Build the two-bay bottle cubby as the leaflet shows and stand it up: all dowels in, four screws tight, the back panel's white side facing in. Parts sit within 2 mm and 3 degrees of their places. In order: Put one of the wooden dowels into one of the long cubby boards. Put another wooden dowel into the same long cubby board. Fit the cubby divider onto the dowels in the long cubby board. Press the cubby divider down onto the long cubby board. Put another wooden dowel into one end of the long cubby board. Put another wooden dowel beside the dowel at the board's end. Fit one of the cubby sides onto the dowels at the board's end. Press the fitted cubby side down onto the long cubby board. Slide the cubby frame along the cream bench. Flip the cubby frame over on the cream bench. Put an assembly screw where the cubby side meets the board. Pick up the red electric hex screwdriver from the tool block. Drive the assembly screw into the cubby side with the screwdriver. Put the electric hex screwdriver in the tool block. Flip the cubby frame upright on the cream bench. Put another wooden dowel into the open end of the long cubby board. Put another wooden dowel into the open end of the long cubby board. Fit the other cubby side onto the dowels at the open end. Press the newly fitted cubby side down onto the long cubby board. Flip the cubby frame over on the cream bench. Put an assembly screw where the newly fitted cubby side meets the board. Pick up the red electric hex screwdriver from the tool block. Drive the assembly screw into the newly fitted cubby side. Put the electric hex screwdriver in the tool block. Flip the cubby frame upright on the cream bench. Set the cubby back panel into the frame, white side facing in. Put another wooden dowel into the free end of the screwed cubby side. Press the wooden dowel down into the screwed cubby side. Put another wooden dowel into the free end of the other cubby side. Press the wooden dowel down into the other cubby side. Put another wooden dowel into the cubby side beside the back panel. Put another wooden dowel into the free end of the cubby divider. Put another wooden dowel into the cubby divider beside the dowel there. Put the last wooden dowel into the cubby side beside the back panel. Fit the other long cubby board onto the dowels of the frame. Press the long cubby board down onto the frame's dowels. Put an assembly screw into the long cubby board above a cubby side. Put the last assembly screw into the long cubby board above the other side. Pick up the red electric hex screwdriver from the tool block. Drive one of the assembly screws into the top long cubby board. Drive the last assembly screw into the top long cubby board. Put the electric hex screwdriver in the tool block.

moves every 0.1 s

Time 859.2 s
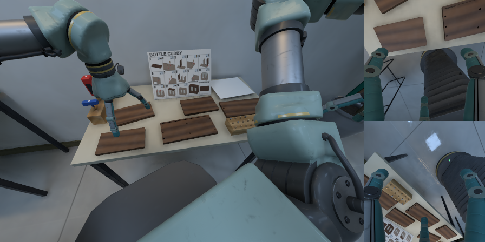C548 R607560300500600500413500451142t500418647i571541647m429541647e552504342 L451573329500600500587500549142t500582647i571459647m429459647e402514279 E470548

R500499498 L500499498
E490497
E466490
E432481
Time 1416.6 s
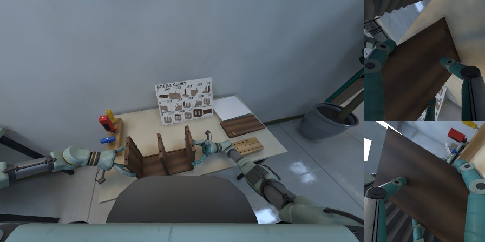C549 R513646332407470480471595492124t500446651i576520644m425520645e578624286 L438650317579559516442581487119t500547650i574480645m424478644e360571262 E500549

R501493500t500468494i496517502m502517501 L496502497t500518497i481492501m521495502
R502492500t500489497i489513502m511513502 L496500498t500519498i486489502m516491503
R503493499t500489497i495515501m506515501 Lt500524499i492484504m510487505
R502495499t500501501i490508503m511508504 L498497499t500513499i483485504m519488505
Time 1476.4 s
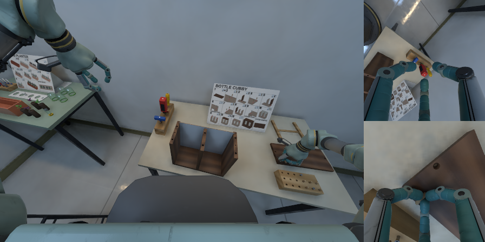C549 R656676328500600500598500518006t500488632i509506632m491506632e633575275 L421563361500595531413485547036t500526647i523487647m477487647e377539298 E500549

R499486499
R499485499
R499482499
R500480499
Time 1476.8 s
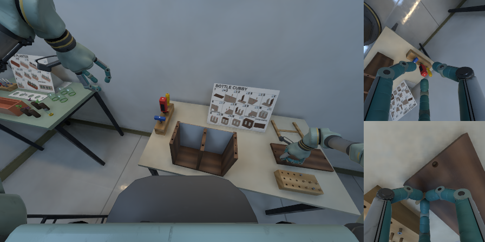C549 R656672328500600500598500518006t500488632i509506632m491506632e635572274 L421563361500595531413485547036t500526647i523487647m477487647e377539298 E500549

R499483499
hold
Rt500504498i499496499
hold
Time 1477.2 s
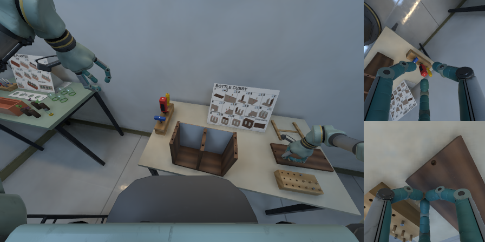C549 R656668328500600500598500518006t500488632i509506632m491506632e636570272 L421563361500595531413485547036t500526647i523487647m477487647e377539298 E500549

hold
R496485498501502502500m501496499 L507491495499500496500t500504500i504498500m496498500
R492472497501504503500e507482493 L516484490498499492500t500512500i510494500m490494500
R486462496501508506500 L525482486496499488500
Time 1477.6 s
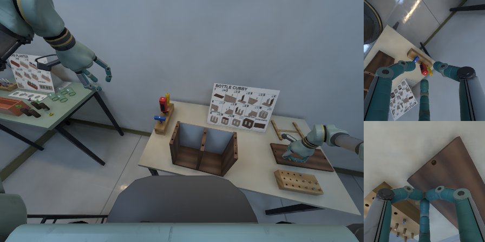C549 R655665328499600500599501517006t500488632i509505632m491506632e637568270 L423561360503595530413488547044t500531647i526485647m474485647e377539298 E500549

R479460495500511508500 L530487484496498486500i507496500
R472465494499514510500 L534496483495498485500
R466470494499517512500 L536502484495498485500
R463476493499519514500t500504497 L538507484495499485500
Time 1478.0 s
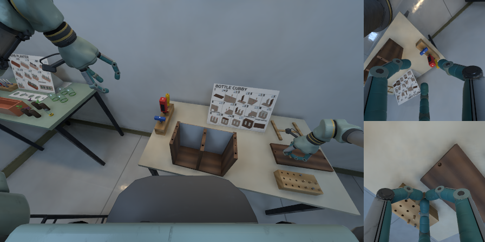C549 R647654327490599501599510503006t500488632i509505632m491506632e640562266 L434559355517595525411504545060t500538647i533481647m468481647e379541301 E500549

R460480493498521515500 L539511484494499485500
R459483492497522516500 L540515483494499485500
R458485491496523517500 L540517483494499485500
R457486491495524517500 L539518484494498486500
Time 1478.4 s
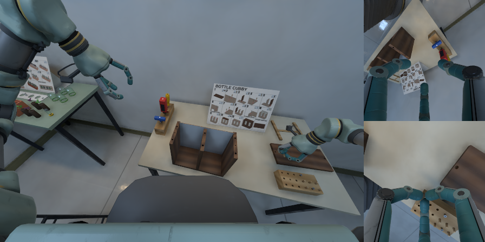C549 R634649325474597503594526480006t500488632i509505632m491506632e642560260 L447563350532593520412521543060t500538647i533481647m467481647e382550305 E500549

R457487491494525518500 L539519484494499487500
R458487491493524517500 L538519484494499487500
R461488492492523517500 L537520484494499487500e520542511
R461487492491523517500 L537520485494499487500e520543509
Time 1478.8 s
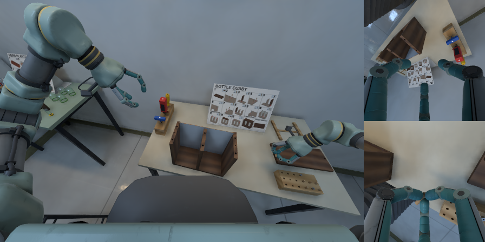C549 R621645323458590506580540454006t500488632i509505632m491506632e643559257 L459570345544589514416535540060t500538647i533481647m467481647e387561308 E500549

R461487492490523517500 L538521484494499487500
R462486492489523517500 L540522484494499487500
R463486492489523517500 L541523483493499487500
R465486492488522517500 L541523483493499487500
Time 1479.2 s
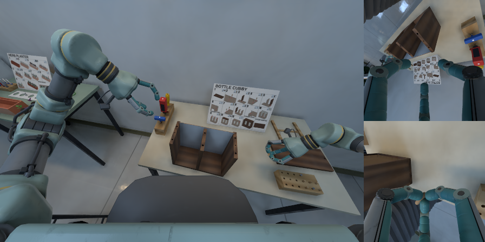C549 R609641321444582508557546432006t500488632i509505632m491506632e644559254 L472576340556583509421549536060t500538647i533481647m467481647e394575310 E500549

R466486493487522517500 L540523483493500487500
R467485493486522517500 L538522484493500488500
R468485493485522517500 L537521484493500488500
R469484493485521517500 L537521484493500488500
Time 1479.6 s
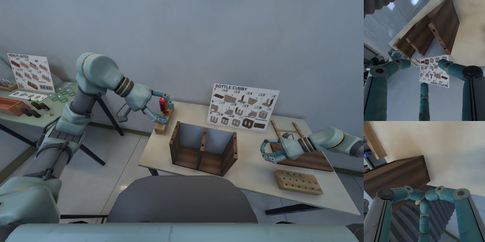C549 R598637319432572512530543415006t500488632i509505632m491506632e644558251 L485584335566575503428562532060t500538647i533481647m467481647e402588310 E500549

R471484493484520517500 L538521484493500488500
R472484494483520517500 L540522483493500488500
R473483495482520517500 L541522483492500488500e536544487
R474483495482519518500 L541522483492500488500
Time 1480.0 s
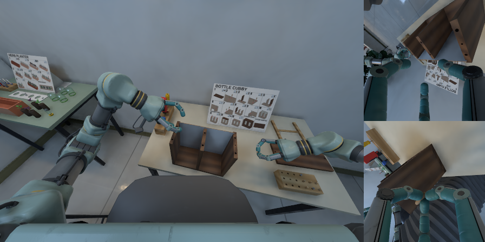C549 R589632318423561517503530405006t500488632i509505632m491506632e644558249 L498590330575566497437573526060t500538647i533481647m467481647e411601307 E500549

R476483495482519518500 L540520483492500488500
R477483495481518517500 L539519484492500489500
R478484495481518517500 L539517484492500489500
R478483496480517517500 L538516484493501489500
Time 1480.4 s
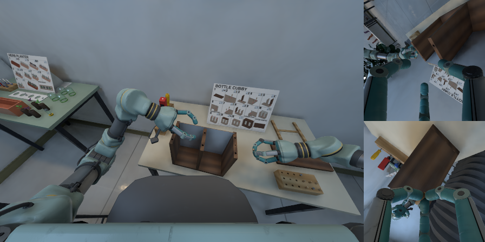C549 R582627317416550522480508402006t500488632i509505632m491506632e644558247 L511597325582556491446582519060t500538647i533481647m467481647e422613301 E500549

R479483496479517518500 L538515485493501489500
R481484496479516518500 L539513485493501490500
R483484496479515517500 L539512485492501490500
R484484497478515518500 L539509485492501491500
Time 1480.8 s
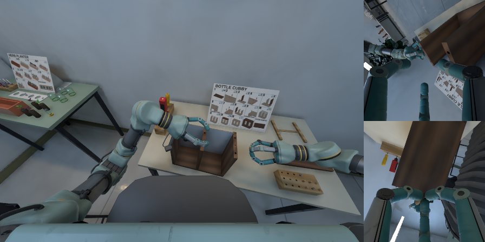C549 R575622316412538527464481409006t500488632i509505632m491506632e645557246 L524601320588545486456589513060t500538647i533481647m467481647e433622295 E500549

R485484497478514518500 L535507486493501491500
R489488497484510514500 L525503490
R493492498491506508500 L513501494498500496500
hold
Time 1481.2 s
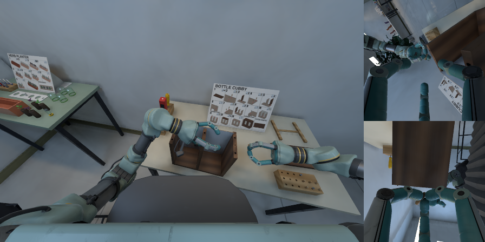C549 R572618316410529532458458420006t500488632i509505632m491506632e644557245 L533603317591538482463593507060t500538647i533481647m467481647e440626290 E500549

hold
hold
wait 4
L498499499
hold
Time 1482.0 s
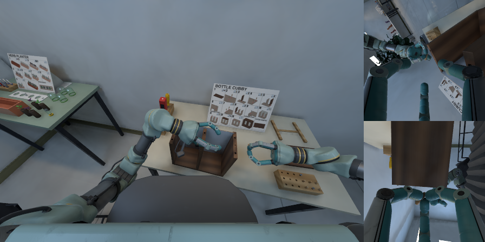C549 R572617316410529532458457420006t500488632i509505632m491506632e645557245 L533603317591537483464593507060t500538647i533481647m467481647e441626290 E500549

hold
R495495498494503504500
R492492498488507509500
R489488497481510515500
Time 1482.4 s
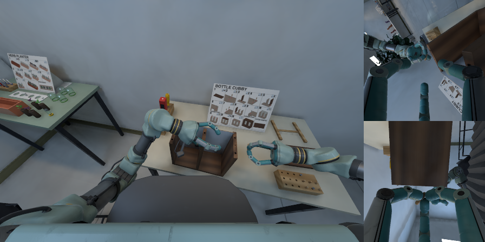C549 R571617316410527533457452423006t500488632i509505632m491506632e645557244 L533603317591537483464593507060t500538647i533481647m467481647e440626290 E500549

R488486497477512518500
R489486498477511518500
R490487498478511518500
R491488498477510518500
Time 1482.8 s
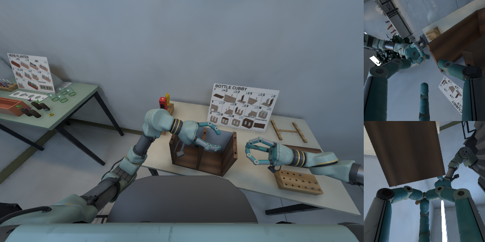C549 R568612316410519539461428443006t500488632i509505632m491506632e645557244 L533603317591537483464593507060t500538647i533481647m467481647e440626290 E500549

R491488498476510519500
R491488498476510519500
R492489498477509518500
R493489498477509518500
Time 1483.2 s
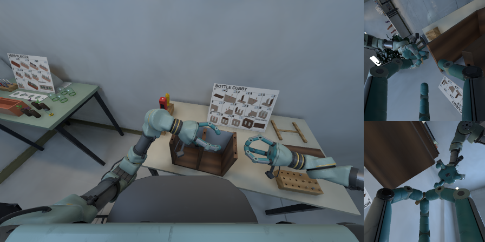C549 R565609316411511545473409468006t500488632i509505632m491506632e645557243 L533603317591537483464593507060t500538647i533481647m467481647e440626290 E500549

R493490498476508519500
R493491498476508519500
R494492498476507519500
R494493498476507519500
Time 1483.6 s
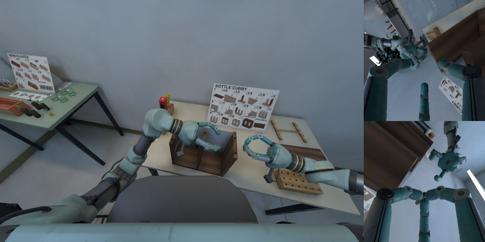C549 R563606316414505550491401495006t500488632i509505632m491506632e645557243 L533603317591537483464593507060t500538647i533481647m467481647e440626290 E500549

R495493498476507519500
R495493498476507519500t500504498i498496497
R495494497477506519500
R495495497477506520500
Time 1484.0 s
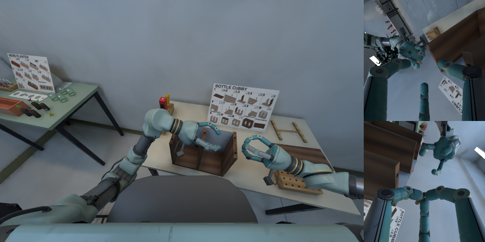C549 R562604316417501556512403521006t500488632i509505632m491506632e645557242 L533603317591537483464593507060t500538647i533481647m467481647e441626290 E500549

R495496497477505520500
R495497498477505519500
R495498498477505519500
R495499497476504519500
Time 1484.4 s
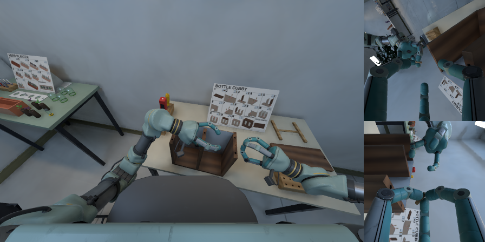C549 R561604315420498560534416542006t500488632i509505632m491506632e645558242 L533603317591537483464593507060t500538647i533481647m467481647e441626290 E500549

R495499497476504520500
R496499497477504519500
R496500497478504519500
R496501496478504518500
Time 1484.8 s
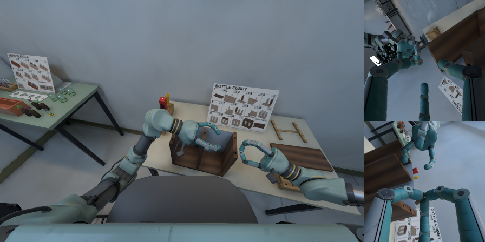C549 R560604315424497565552438559006t500488632i509505632m491506632e645558242 L533603317591537483464593507060t500538647i533481647m467481647e441626290 E500549

R495502496478503519500
R495503495478503519500
R495504496478503519500
R495505496478503518500
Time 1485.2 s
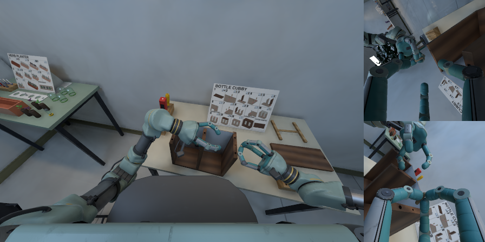C549 R559605314426497568564466569006t500488632i509505632m491506632e645560243 L533603317591537483464593507060t500538647i533481647m467481647e441626290 E500549

R495505496479503517500
R495506495481502515500e499504507
R495507495484502513500
R497505497490501509500
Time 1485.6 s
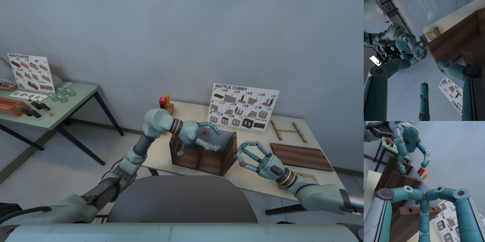C549 R558607313429499570570493571006t500488632i509505632m491506632e644561244 L533603317591537483464593507060t500538647i533481647m467481647e441626290 E500549

R498503498494501505500
hold
hold
hold
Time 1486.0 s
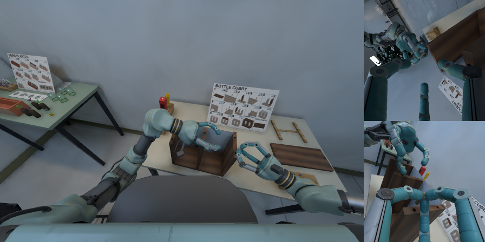C549 R558608313429500571571500571006t500488632i509505632m491506632e644561245 L533603317591537483464593507060t500538647i533481647m467481647e441626290 E500549

R498502500502500498500
R498506501503500495500
R499509501505500494500
R499510501505500493500
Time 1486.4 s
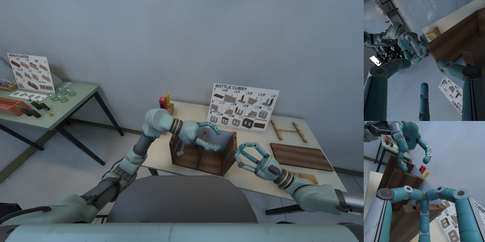C549 R558610313429501571571495571006t500488632i509505632m491506632e644562246 L533603317591537483464593507060t500538647i533481647m467481647e441626290 E500549

R499507501504500495500
hold
hold
R499499499
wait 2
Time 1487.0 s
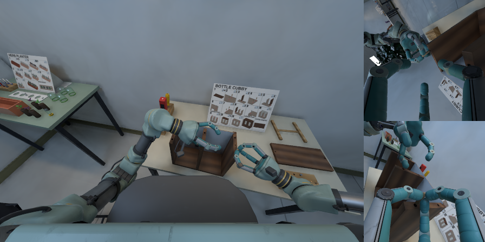C549 R558612314429501571570490570006t500488632i509505632m491506632e644563247 L533603317591537483464593507060t500538647i533481647m467481647e441626290 E500549

R499500499
R500501499501500500500
hold
hold
hold
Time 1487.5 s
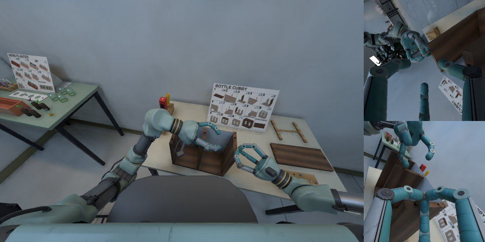C549 R558613314429501571570490570006t500488632i509505632m491506632e644564247 L533603317591537483464593507060t500538647i533481647m467481647e441626290 E500549

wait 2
R498500499
R498501499
hold
R499501498
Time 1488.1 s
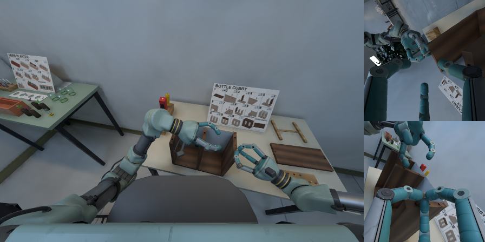C549 R558613314429500571570490570006t500488632i509505632m491506632e644564248 L533603317591537483464593507060t500538647i533481647m467481647e441626290 E500549

R499501498
R499502498
R499502499
R499502499
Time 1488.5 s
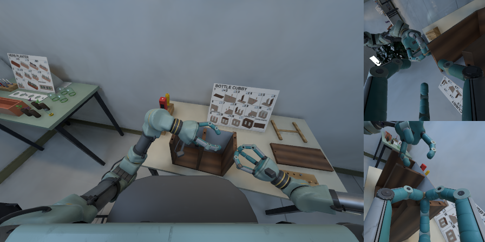C549 R558614314429500571570490570006t500488632i510505632m491506632e644564248 L533603317591537483464593507060t500538647i533481647m467481647e441626290 E500549

R498503499
R498503499
R498504499
hold
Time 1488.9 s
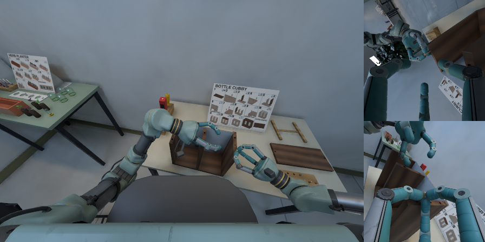C549 R558615314429500571570490570006t500488632i510506632m493507632e643565249 L533603317591537483464593507060t500538647i533481647m467481647e441626290 E500549

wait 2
R499500499
R499499499t500503498i497497498m499498499
Rt500501500i499499500m499499500
Rt500499500i501500500m499500500
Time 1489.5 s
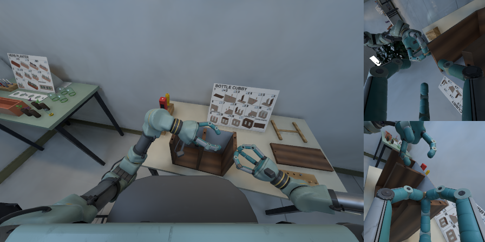C549 R558615314429501571570490570007t500488632i510506632m493507632e643565248 L533603317591537483464593507060t500538647i533481647m467481647e441626290 E500549

R498499499t500498500i502501500m498501500
Rt500496500i504502500m497502500
Rt500495500i504502500m495502500
Rt500493500i507504500m489504501
Ri505503500m487504502
